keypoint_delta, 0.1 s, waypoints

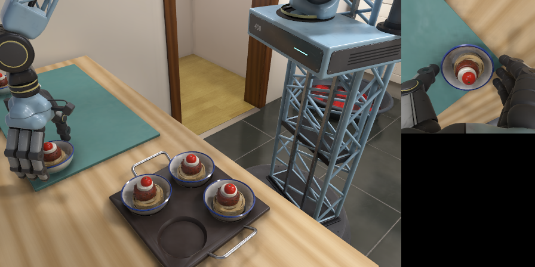R -391 518 635, 1 100 0, -18 0 -98, 127, tips 0 -76 176, 30 73 178, 0 74 178, -30 73 178. Base. Camera 552, 0 59 81, 100 1 0

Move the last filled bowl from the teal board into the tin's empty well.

R500499500500501491501500510t500505500i500495500m500495500r500496500 B500500500
